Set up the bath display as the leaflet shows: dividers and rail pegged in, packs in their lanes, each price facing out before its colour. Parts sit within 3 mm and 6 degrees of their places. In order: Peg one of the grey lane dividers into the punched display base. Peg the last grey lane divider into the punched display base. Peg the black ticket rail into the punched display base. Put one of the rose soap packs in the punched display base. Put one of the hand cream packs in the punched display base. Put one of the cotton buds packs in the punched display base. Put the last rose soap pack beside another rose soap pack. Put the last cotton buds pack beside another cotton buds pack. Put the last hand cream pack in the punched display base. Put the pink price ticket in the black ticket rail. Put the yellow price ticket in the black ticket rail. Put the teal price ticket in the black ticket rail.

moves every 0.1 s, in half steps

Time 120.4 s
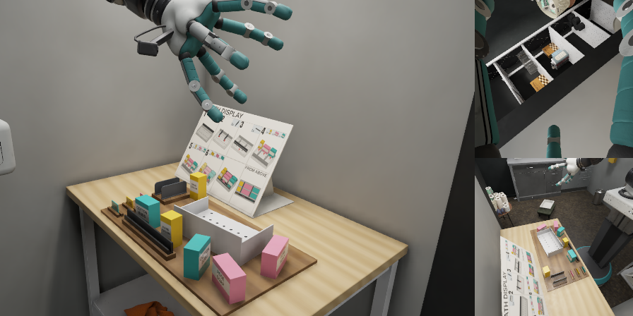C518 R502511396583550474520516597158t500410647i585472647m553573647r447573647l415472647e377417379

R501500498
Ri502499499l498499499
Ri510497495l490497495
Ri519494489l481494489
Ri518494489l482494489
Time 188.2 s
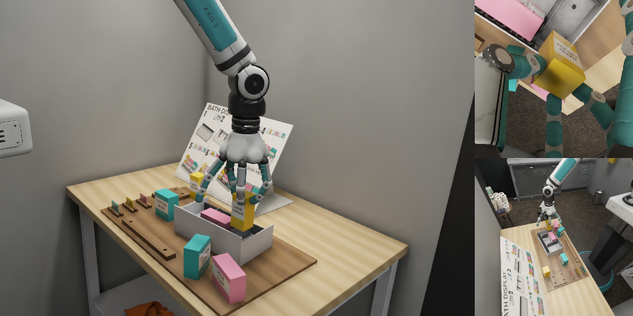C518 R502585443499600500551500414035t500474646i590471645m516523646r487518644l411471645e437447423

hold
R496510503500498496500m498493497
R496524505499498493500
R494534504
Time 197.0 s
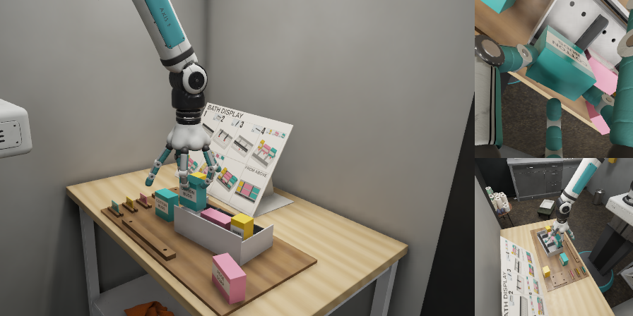C518 R470589470502600499551499414059t500462646i600467640m523533646r481527645l407470644e424441438

R499538502m497492498l502500501
R501538498
R500538496
R499530497
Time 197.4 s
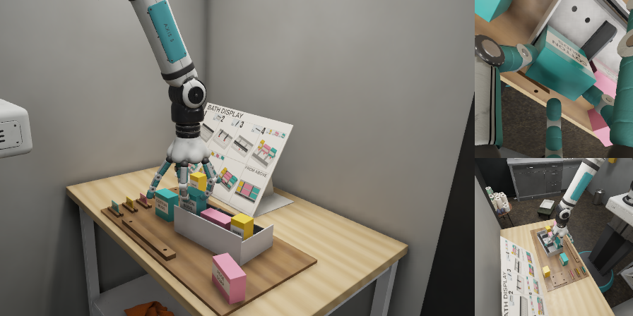C518 R470598470502600499551498414059t500461647i600467640m524533646r481527645l408470644e428447442

R499522497
R498516499
R499512497
hold
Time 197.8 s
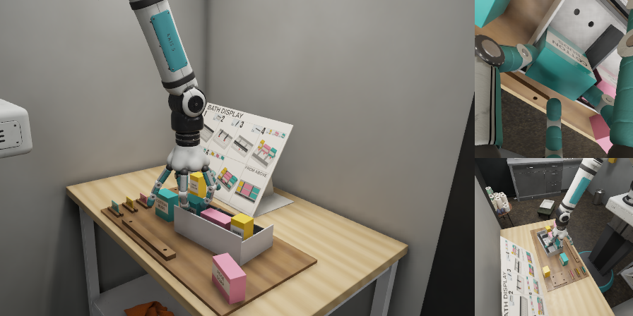C518 R470602471502600499551498414059t500462646i600467640m524533646r481527645l409470645e430449443

R499500497
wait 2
Rt500503499m499496499
R497500496t500499500m500499500
Rm500501500r500501500
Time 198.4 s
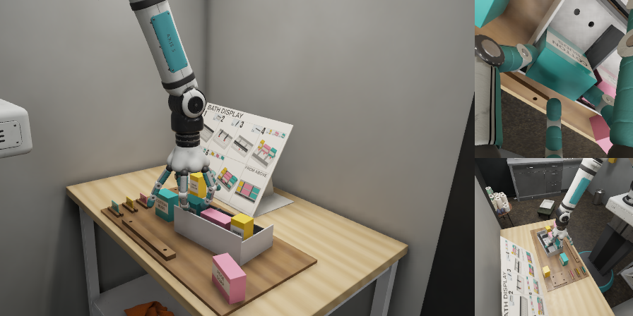C518 R470602470502600499551498414059t500461646i600467640m524534646r481527645l409470645e430450443

R499498497t500499500r499501500
R502496496t500499500m501501500r499502500
R502492496t500499500r499502500
R499486497t500497500m502502500r498502500
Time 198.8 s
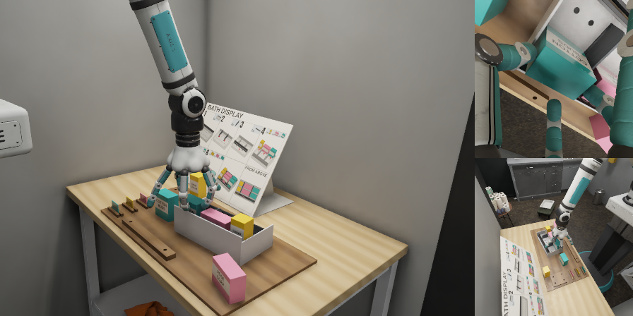C518 R470602470502600499551498414063t500459647i600467640m525535647r480528645l409470645e430449443

R499480497t500498500m501501500
R499472497i504499497r497503501l494498497
R501470498i508497494m499499500r497504501l488496492
R501480498r497504501l485495489
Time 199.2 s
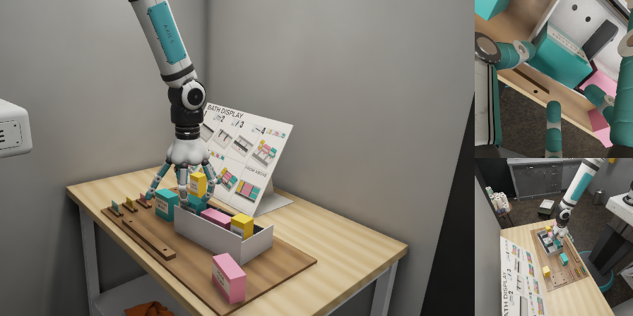C518 R470597470502600499551498414067t500457647i602467639m526536647r477531646l403468642e427446441

Ri505498496r498503501l487496490
R498498499i504499497m500499500l489497492
R498498499i504499497
R501496494501502498500t500498500i504499496m501501500r499502500l496499497
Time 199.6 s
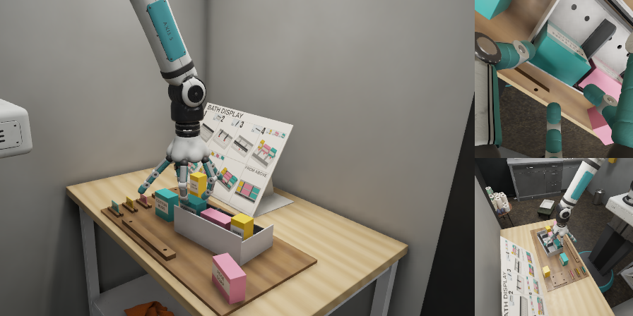C518 R470596470502600499551498414069t500457647i607465634m525535647r475534647l389464631e427445441

R511490468503506493500t500495500i504499496m503504500r497505500
R523484438506512487500t500492500i505499496m505507500r495507500
R531484415509516480500t500490500m506508500r494509500
R537488404511516477500t500492500m505507500r495507500
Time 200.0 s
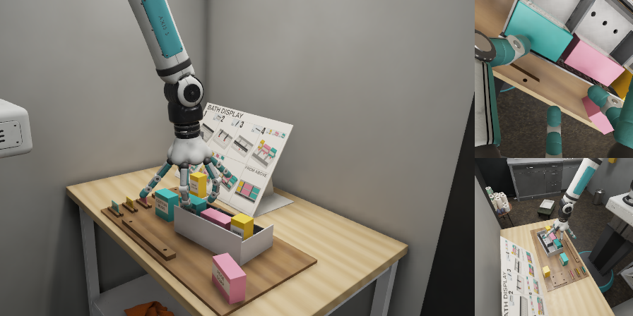C518 R475594459511599503544498410084t500450647i612464630m529540647r471540647l387463629e427441433

R540492402508518484500
R540496402504520497500
R542498403496518514500r499501500
R544498403489518528500
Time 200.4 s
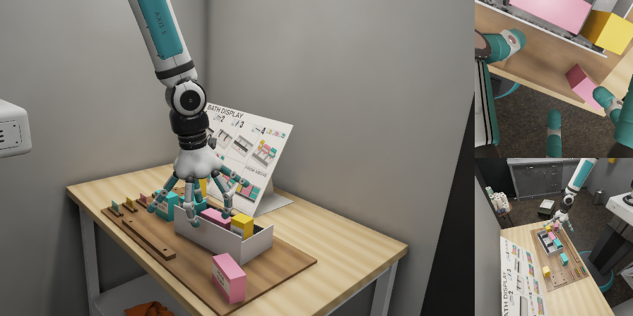C518 R484593438514599504532499405094t500445647i613464629m532545647r468544647l387463630e431440421

R545500406482520542500
R544504408476518551500
R540514415474516550500
R534526428478514543500
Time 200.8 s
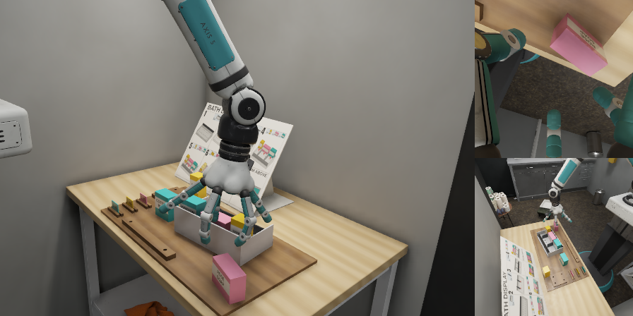C518 R492594419480598490520494402094t500445647i613464629m532545647r468545647l388463630e444452415

R518542458486510524500
R503550484494504508500
R496534500
hold
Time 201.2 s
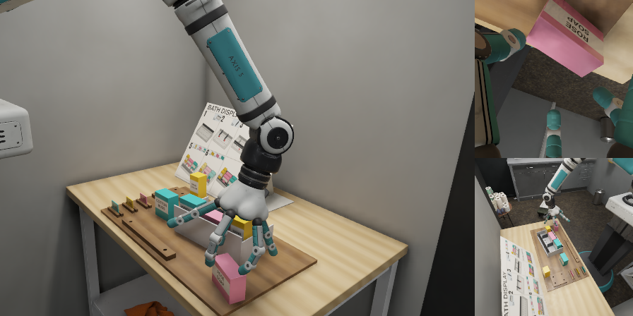C518 R494603413469594485516490402094t500445647i613464629m532545647r468545647l388463630e452464414

hold
R498498499
R498500499
R497510501
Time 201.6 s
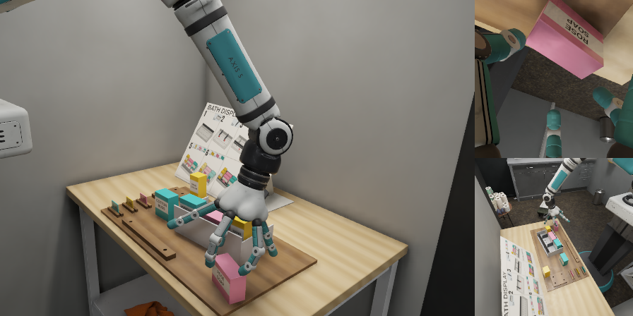C518 R494604413469594485517490402094t500445647i613464629m532545647r468545647l387463630e452464414

R496520503498498499500
R496526503
R497526501
R498520499
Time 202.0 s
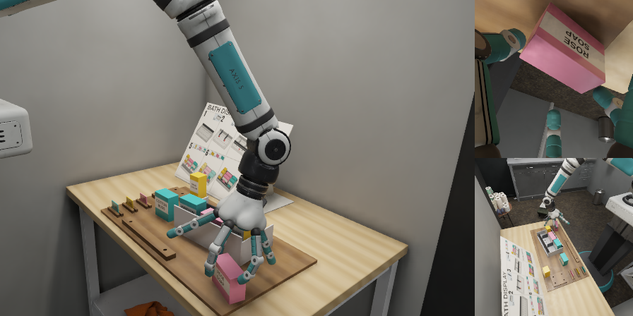C518 R494609413469594484517489402094t500445647i613464629m532545647r468545647l388463630e453468415

R498514499
hold
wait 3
Rt500502500m499498500r501499500
Rt500505500m497496500r503496500
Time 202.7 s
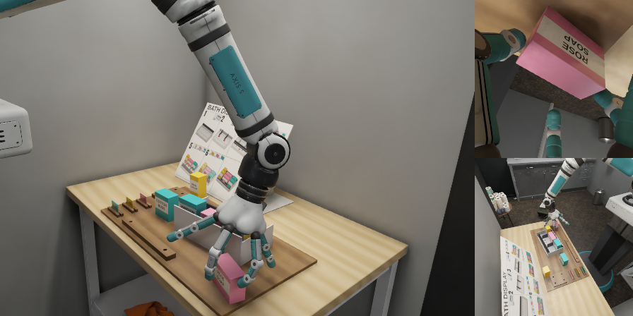C518 R494611413469594484517489402094t500445647i613464629m532545647r468545647l387463630e454469415

Rt500505500
Rt500505500m497496500r503496500
Rt500501500m500499500r500499500
Rt500504499i498500501m498497499r501498499
Rt500507498i495501504m496494499r503496499l504501503
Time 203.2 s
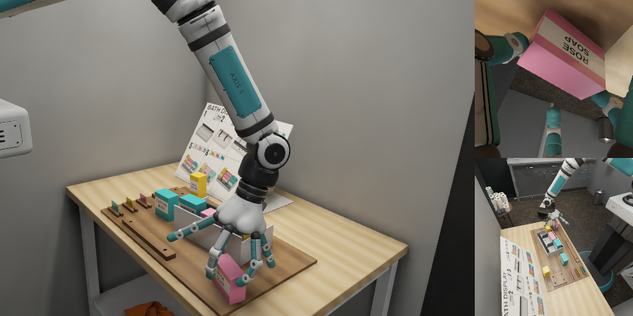C518 R494611413469594484517489402085t500449647i611464630m530542647r471540646l388464630e454469415

Ri494502505l507502506
R496496498t500507499i494502505m496493499r503496500
R497480501t500507499i494502505m496492499l506502505
R498458504i494502505m496491499l506502505
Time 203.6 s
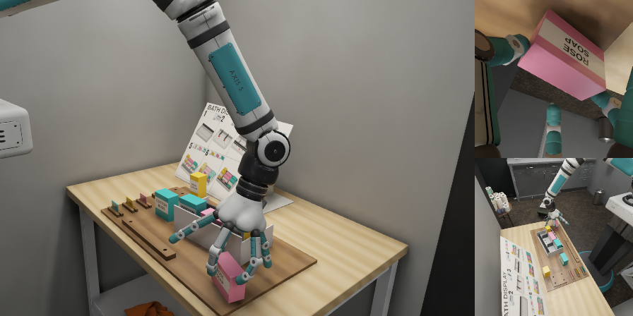C518 R494608414469594484517489402081t500451646i605466636m530543647r474536646l395466636e454468415

R498430510500498500500i494502504l506502505
R498410519500496500500i494502504l506502504
R498402537500492500500i494502504l503501502
R498406555500488500500i493502504
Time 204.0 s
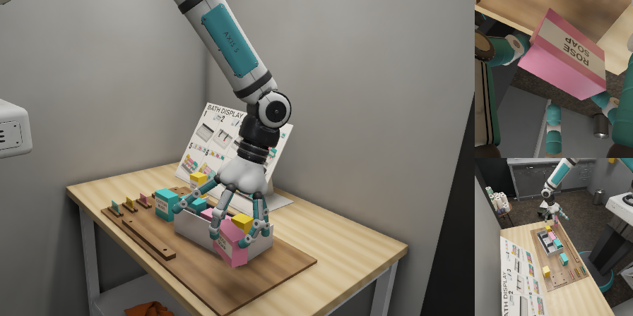C518 R494590419471594483522489403080t500451646i598468641m530543647r474535646l401468641e447457416

R498418570500484500500i493502504l502501501
R499430581499482502500
R498442592499480502500i495502502l503501502
R499454599502480501500l503501502
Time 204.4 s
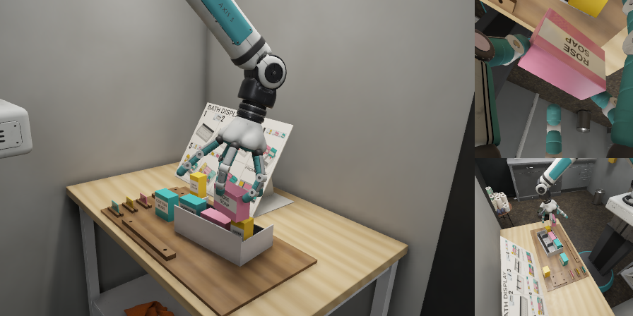C518 R494576438473594478535489407080t500451646i590471644m530543647r474535646l404469642e440450425

R498466601502478501500
R498478601502478501500
R498500597500480500500
R500522584500482500500
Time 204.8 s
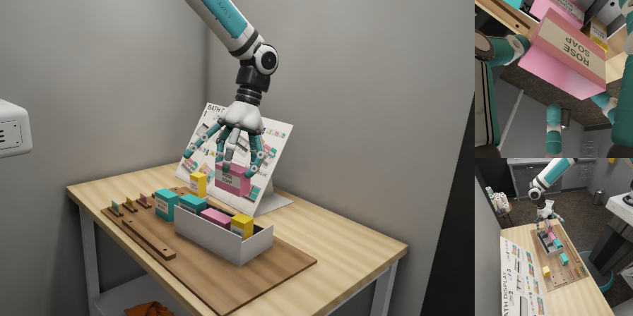C518 R495574459476594474550489414080t500451646i589471645m530543647r474535646l406469643e437452435

R499558548
R500582513503496499500
R498578495
R498554495
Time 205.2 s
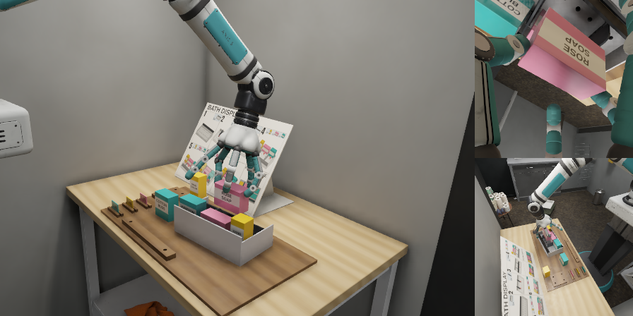C518 R495589463477594474553489416080t500451646i589471645m530543647r474535646l406469643e442462441

R499528497
R498508499
hold
hold
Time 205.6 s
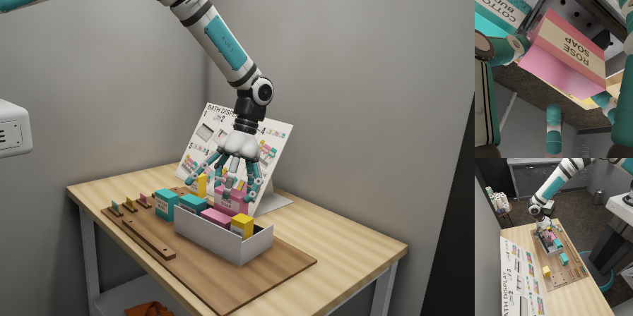C518 R495592463477594474553490416080t500451646i589471645m530543647r474535646l406469643e443465442

R496508503498500499500
R496520505496500498500
R496528505
R497532501
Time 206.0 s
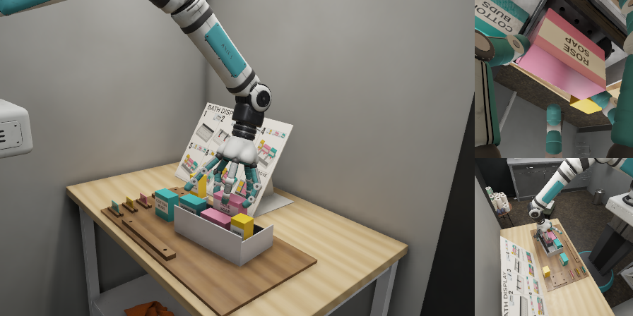C518 R494597464478594473552488416080t500451646i589471645m530543647r474535646l406469643e443468443

R499534497501500498500
R499532497
R499524497
R499516497
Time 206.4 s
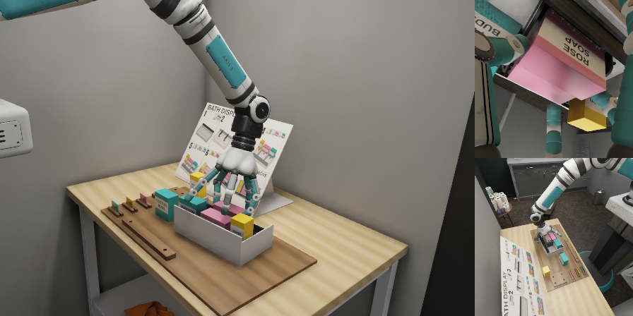C518 R494603464478594473552488416080t500451646i589471645m530543647r474535646l406469643e445472444

R498510499
R498506499
R498504499
hold
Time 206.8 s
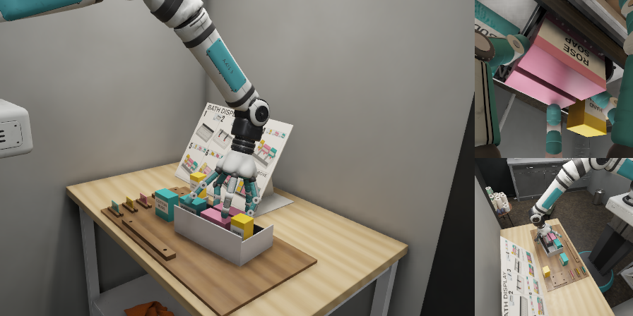C518 R494605464479594473552488416080t500451646i589471645m530543647r474535646l406469643e446473445

hold
Rt500505500m497493499
R499498497t500502500m499498500
Rt500499500m500501500
Rr499501500
Rt500499500m501501500
Rt500499500r499502500
Rt500497500i502499499m502502500r498503500l499500499
Rt500497500r498503500
Ri505498497r497503500l496499497
Ri511496494m500499500r496505501l489496493
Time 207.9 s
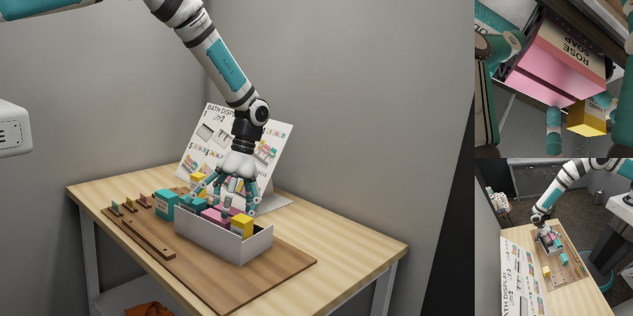C518 R494605464479594473552488416089t500446647i591470644m532546647r472539646l405469642e446473445

Ri513496492l487496491
Ri515495490m500498500l489496491
Ri512496491
R501496498i509497493l493498493
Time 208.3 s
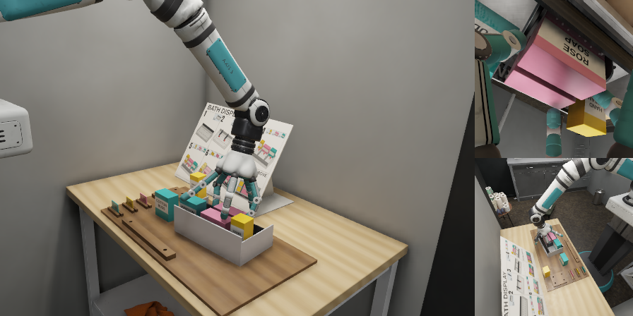C518 R494605464479594473552488416092t500446647i607465634m532544647r469543647l394466635e446473445

R502492496l494498494
R500486496i503499498r500501500
R499480497l495498495
R498472499l495498495
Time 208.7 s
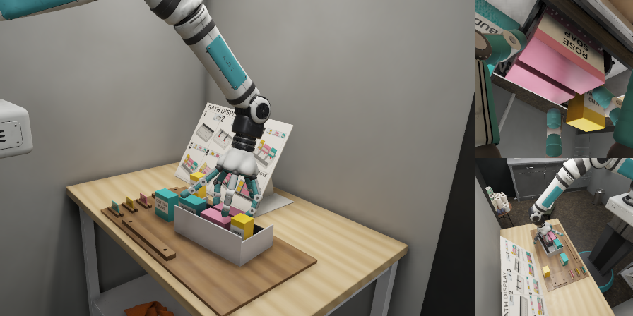C518 R495602464479594473552488416092t500446647i613463629m532544647r469543647l392465634e445472444

R498468499
R498478499i501500499
Rl498499498
hold
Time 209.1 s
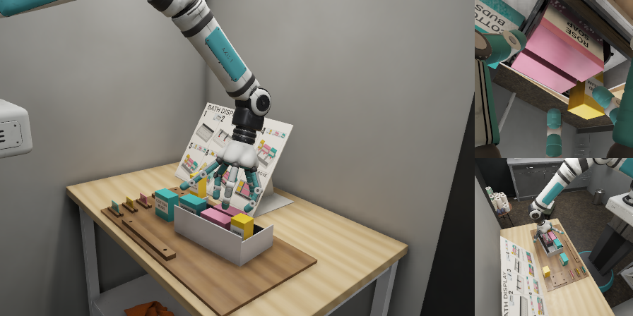C518 R495598464479594473552488416092t500446647i611464631m532544647r469543647l392465633e444469444

Ri502499498
R496496500503500499500t500502500m499499500r501498500l495499496
R480480508511494492500t500505500m497496500r503496500
R464464520521486483500i501500499
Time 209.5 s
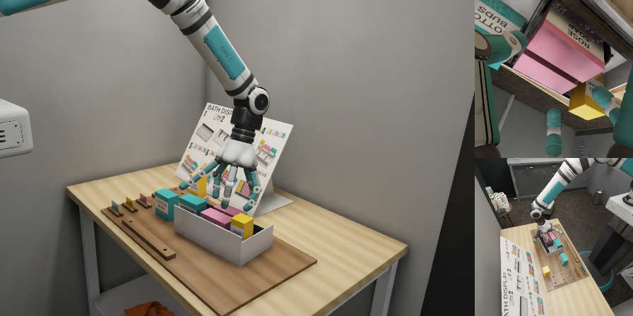C518 R494597465481595476553489416089t500448647i613463629m531543647r470542647l390464632e442465443

R447464532531480473500t500505500m497496500r503496500
R438474537536478466500t500505500m497496500r503496500
R430482544537474464500t500501500m499499500r501499500
R426486549533470467500t500509498i500500499m495493498r505493498l500500499
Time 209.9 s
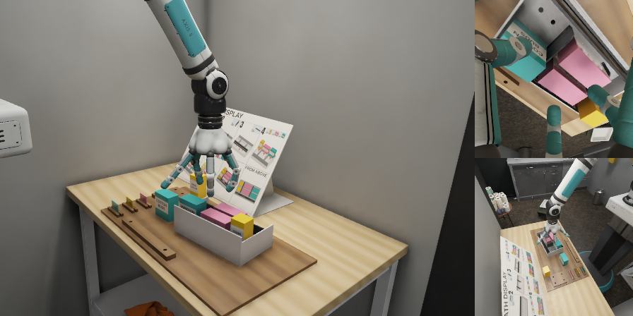C518 R482591474506600499565495424078t500453647i611464631m528539647r473538647l389464631e428446440

R423490554521470479500t500502500i502499498m499498500r501498500l499499498
R424494557508470493500t500505499i501499498m497495499r503495499l499499499
R426498558495470506500t500498501i504499496m500501501r499501501l498499498
R427502556485470517500i503499497
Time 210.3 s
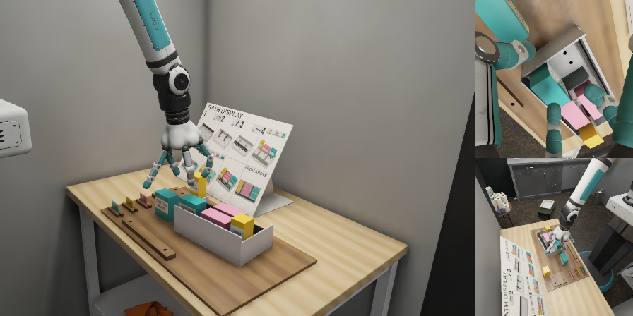C518 R466590487513599508580495441069t500458646i610464632m526535646r475534646l390464632e419441445

R434514551483474521500i503499498m501501500l497499497
R445528540487480518500r499501500
R468542520494488513500
R491546505
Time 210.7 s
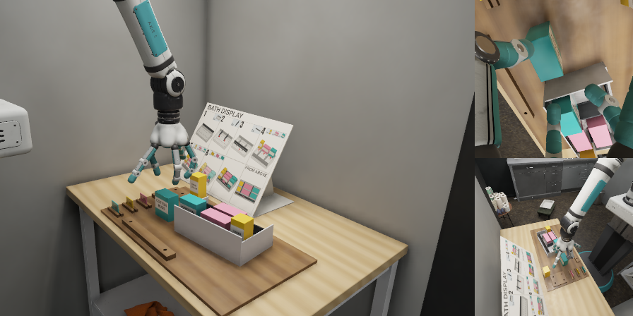C518 R454596495500600500589500454072t500456647i612463630m526536646r474536647l387463629e418447454

R502530496
hold
hold
R499498497
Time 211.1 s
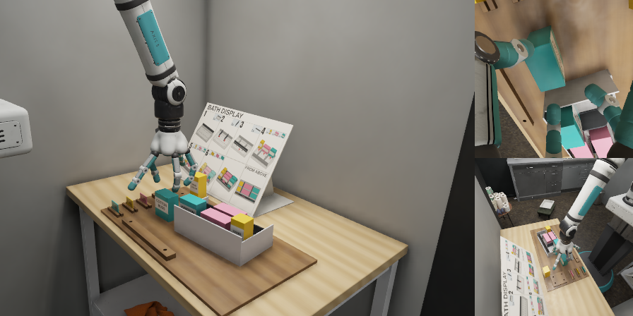C518 R454600495499600500589501454072t500456647i612463629m526536646r474536647l387463629e420450455

hold
hold
R502498496
R504498497
hold
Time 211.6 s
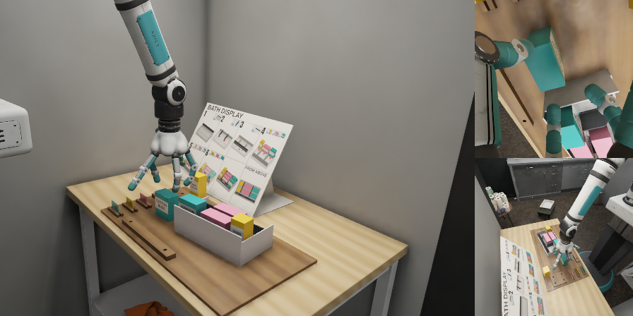C518 R454600495499600500589501454072t500456647i612463629m526536646r474536647l387463629e420450455

hold
hold
R499510497
R499524497500498500500
R498528499
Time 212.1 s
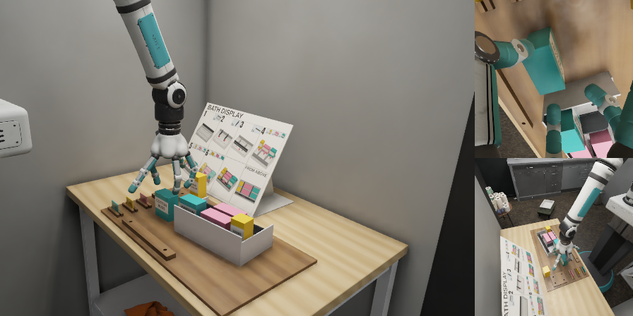C518 R454603495499600500589500455072t500456647i612463629m526536646r474536647l387463629e421452456

R499526497
R499520497501500498500
R499514497
R499506497
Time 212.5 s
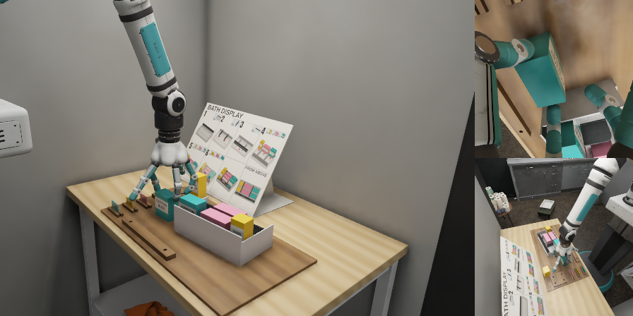C518 R454608495500600500589500455072t500456647i612463629m526536646r474536647l387463629e422455458

hold
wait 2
Rt500504500m498498500r502497500
Rt500505500m497497500r503496500
Rt500505500m497496500r503496500
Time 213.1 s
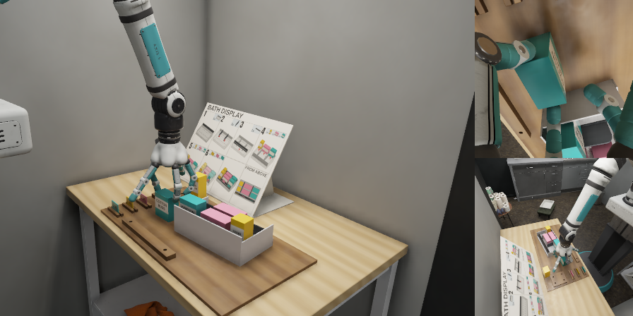C518 R454608495500600500589500455068t500459647i612463629m525534646r475534647l387463629e422456458

Rt500505500m497496500r503496500
Rt500500499m497496500r500500499
Rt500503499m500499500r502497499l501500501
Rt500506498i496501503m499498499r503495498l504502504
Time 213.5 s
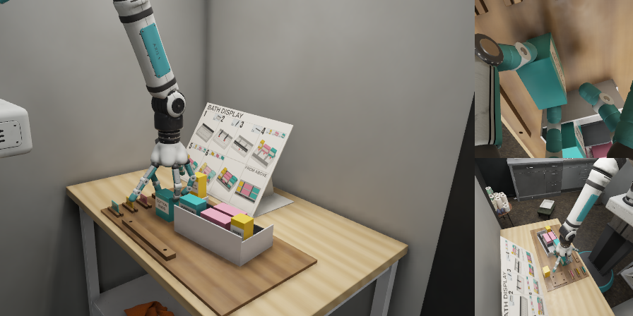C518 R454608495500600500589500455063t500460646i612463629m522530646r476534647l387463629e422456458

Rt500508498i494502505m498498499r504494498l506502505
R499488497i494502505r504493498l506502505
R499472497i494502505m498498499l506502505
R504448495i494502505r504492498l506502505
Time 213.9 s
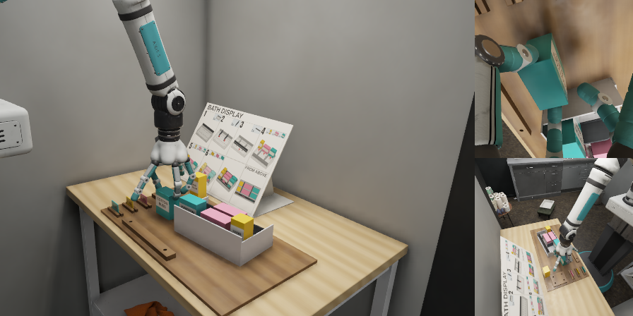C518 R454606495500600500589500455060t500462646i606465634m520529645r477534647l394465635e421454457

R508422493i494502504l506502505
R518406491500498500500i494502504l506502504
R527402486i494502504l505502503
R540406481499498502500i494502504
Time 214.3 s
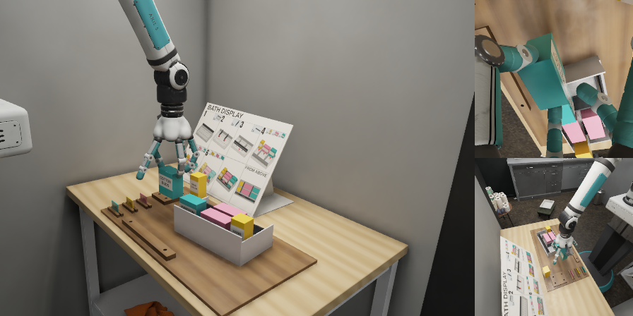C518 R457587494500600500590500456059t500462646i599468640m520528645r477534647l401468640e416442449

R552414474499496502500i493502504l505502503
R566428467i493502504r503492498l506502503
R577444464500496500500i494502503
R580470463498496499500
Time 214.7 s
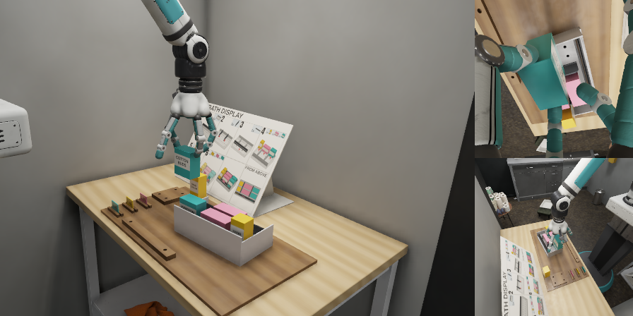C518 R471572488500600501591501458059t500462646i591470644m520528645r477534647l407470643e417437440

R574502464498496499500l504501502
R552540474500496500500
R524572487
R504580495
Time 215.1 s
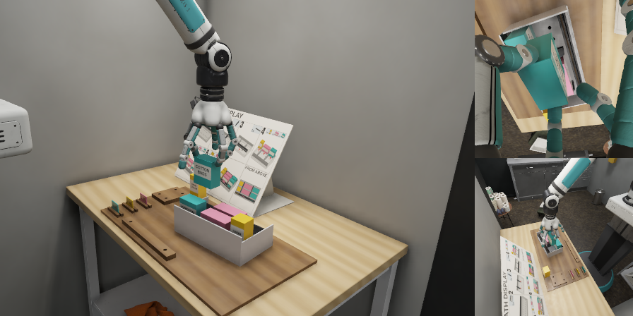C518 R482579483499600500592501461059t500462646i590471645m520528645r477534647l410471645e425443440

R498564499
R496538498
R497516496
hold
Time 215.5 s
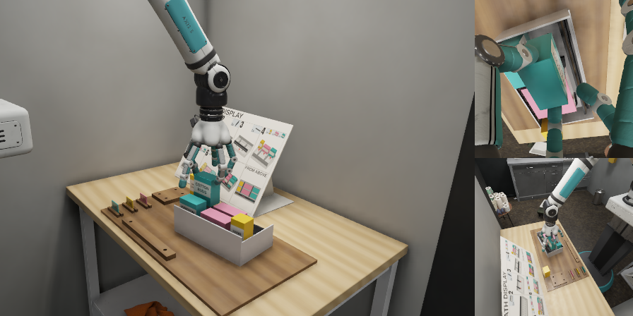C518 R482589483500600500592500461059t500462646i590471645m520528645r477534647l411471645e429449443

hold
hold
R496508500
R492518503498502499500
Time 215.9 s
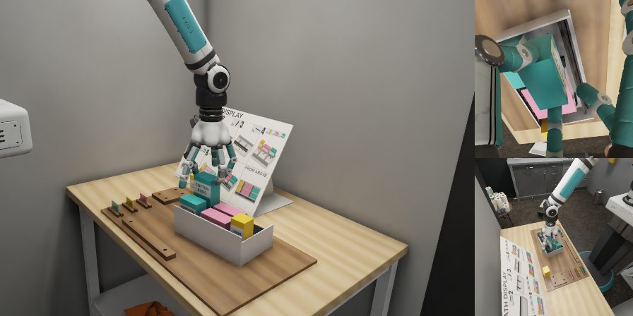C518 R482590483500600500592500461059t500462646i590471645m520528645r477534647l411471645e429449443

R493528501r502491498
R496532500
R499534497
R499534497
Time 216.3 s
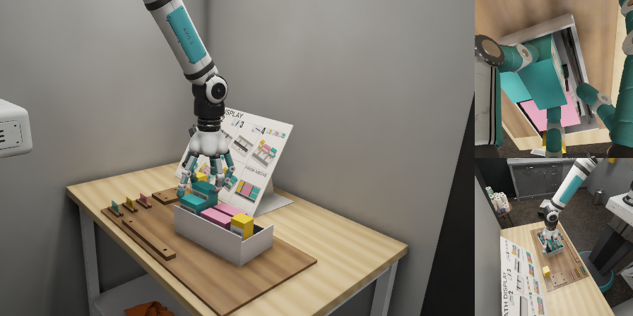C518 R481597483500600499592500460059t500462646i590471645m520528645r476533647l411471645e431453446

R499526497
R499516497
R501510498
R499508497r505492498
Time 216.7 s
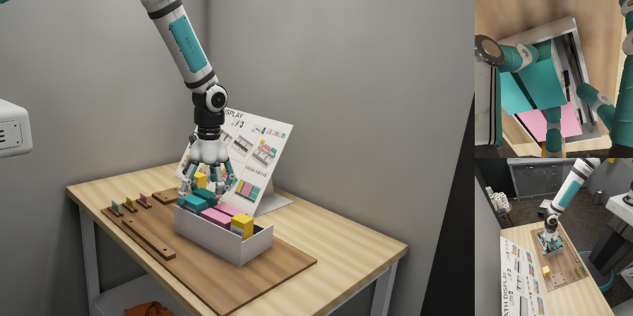C518 R481601483500600499592500460059t500462646i590471645m520528645r476533647l411471645e433456447

hold
hold
R498498499
hold
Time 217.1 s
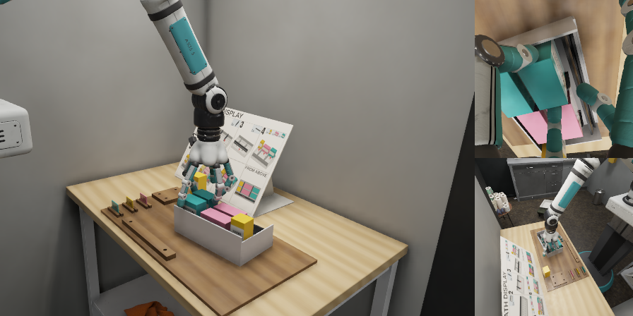C518 R481602483500600499592500460059t500462646i590471645m520528645r477534647l411471645e433457447

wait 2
R501498498t500503499r502496499
Rt500501500r500499500
R502498496t500499500m500501500r499500500
Rm501501500r499501500
R501496498t500499500m501502500
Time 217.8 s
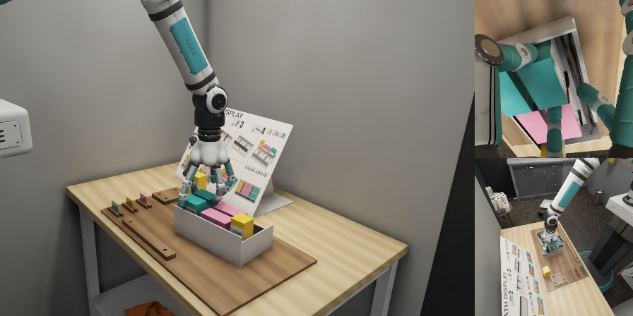C518 R482602483500600499592500460062t500460647i590471645m520528645r476535647l411471645e433457447

R501492498t500499500m502502500r499501500
R499486497t500498500m502502500r499501500
R499480497
R499474497i503499499m501502501l497499499
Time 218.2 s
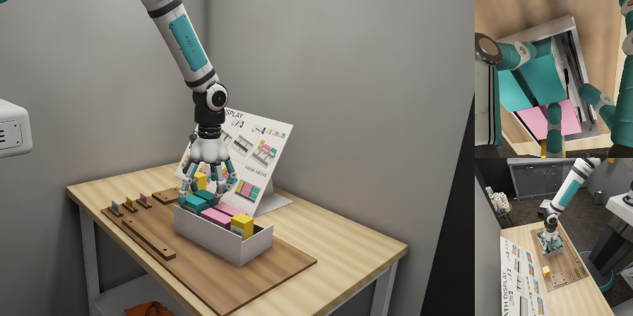C518 R482600483500600499592500460066t500459647i590471645m522530645r475536647l411471645e433455447

R499470497t500499500i512496493m502503501r500499500l487496493
R499478497i516495491m502503501l485495491
Ri517495489m502503501l488496492
Ri512496491l491497493
